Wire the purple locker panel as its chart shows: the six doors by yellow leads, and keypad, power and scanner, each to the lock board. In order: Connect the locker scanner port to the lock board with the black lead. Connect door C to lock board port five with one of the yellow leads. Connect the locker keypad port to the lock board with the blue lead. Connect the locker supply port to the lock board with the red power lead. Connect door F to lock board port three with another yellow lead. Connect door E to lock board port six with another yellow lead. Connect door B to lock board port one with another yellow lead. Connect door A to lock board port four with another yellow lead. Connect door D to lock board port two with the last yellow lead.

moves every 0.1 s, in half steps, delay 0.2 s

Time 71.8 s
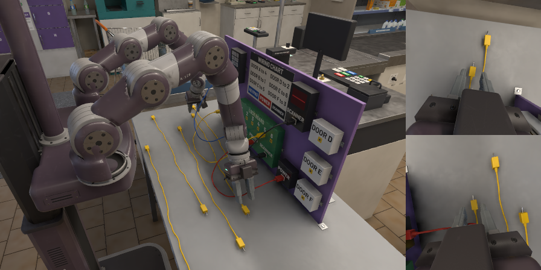C533 R535659397515591461407500463033e502542407 L488658554487591540595500530034e463549507

hold
R497512492500504500500 L497510503500502500500
R497524486 L494524509500504500500
R498528488500504500500 L495528507
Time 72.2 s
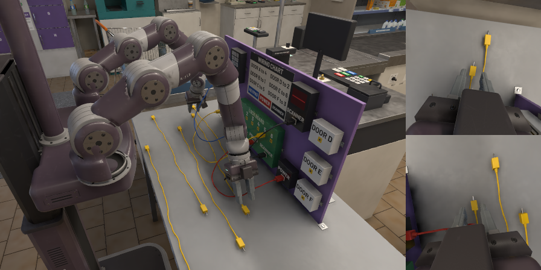C533 R535659396515591461407500463033e502542407 L488658554487591540595500530034e463549506

R498524495 L496524500
R497522497 L496520499
R499518497 L496518499
R498518499 L499516497
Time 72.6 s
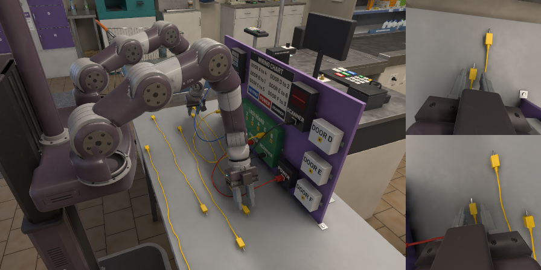C533 R535664394514591460406500466033e504546407 L487664555488591540596501528034e464553508

R498516499 L499514497
R498508499
L498506499
hold
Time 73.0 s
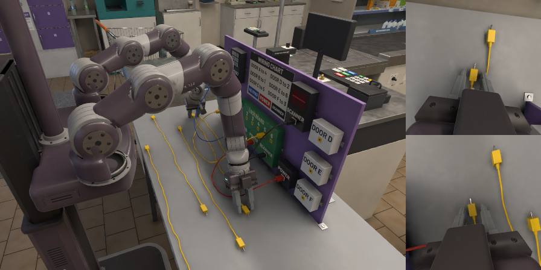C533 R535668394514591460406500466033e505550408 L487667555488591541596500528034e464556509

hold
R498500499
R499492497501498498487
R501490492
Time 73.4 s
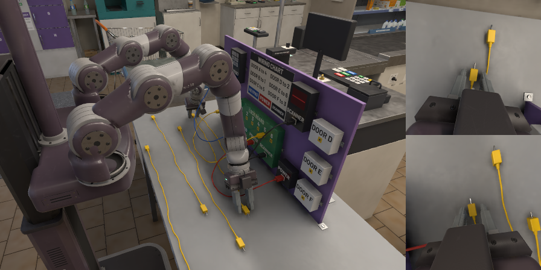C533 R535668394514591460406500466033e506550408 L487667555488591541596500528034e464557509

R505492487500496500500
R504496489
R500498494
R491498496
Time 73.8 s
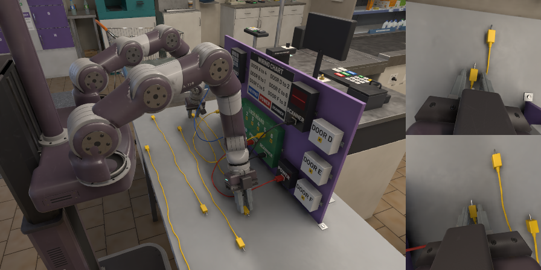C533 R535666393515591461407500464020e505548406 L487667555488591541596500528034e464556509

R481498494
R478500495
R481500499
R488502504
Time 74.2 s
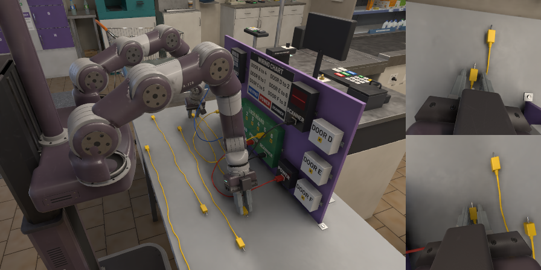C533 R533666391515591461407500464020e505548406 L487667555488591541596500528033e464556509

R493506508
R495510507
R497512503
hold
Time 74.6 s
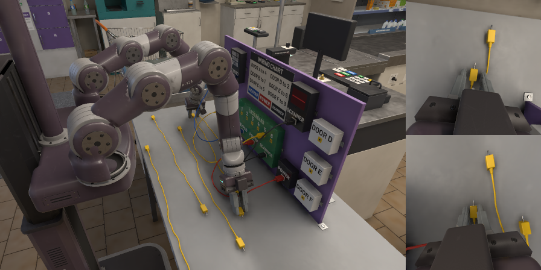C533 R531667392515591461407500464020e505548407 L487667555488591541596500528033e464556509

hold
hold
R498506499 L498502499
R498502499500500500480 L498498499500500500467
R498500499
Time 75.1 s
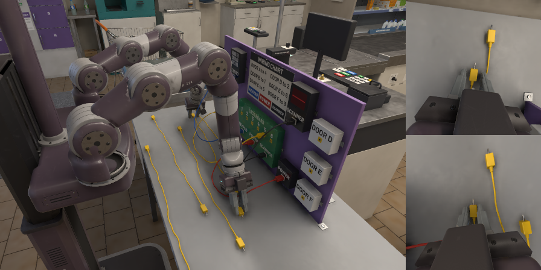C533 R531667392515591460407500464020e505549408 L487667555488591541596500528034e465557509

hold
R498500499503500499500
R498496499 L497494497500502500500
R496476505500498500500 L500468489500504500500
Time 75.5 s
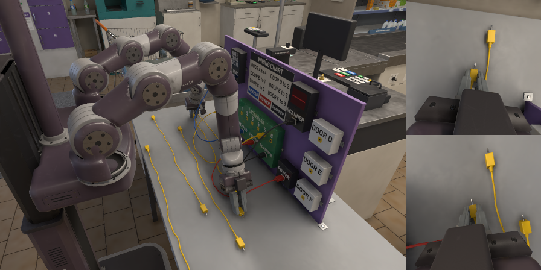C533 R531667393515590460407499464016e504548408 L487667555488591541596500528016e464556509

R492450510500494500500 L500440483500508500500
R480434507500482500500 L478424474500516500500
R467434497500472500500 L449422466500526500500
R454438486500468500500 L430428459499532502500
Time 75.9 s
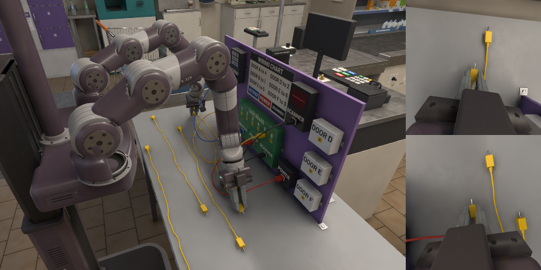C533 R530662394516591461408500462016e502543408 L487661554490591541597500525016e463550507

R447442476500466500500 L429436452499532502500
R451446465497466501500 L449440434499530502500
R462448455497466501500 L473442418499532502500
R479450444500466500500 L496444408499532502500
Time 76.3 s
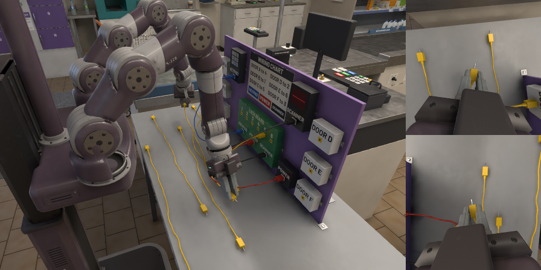C533 R522649392525591466419501442016e493529404 L475646546499590543600499504016e453531502

R496452436500466500500 L511448403499532502500
R509456430498468499500 L521450401499532502500
R519460432498468499500 L528452403498532499500
R527462433498466499500 L534456404498532499500
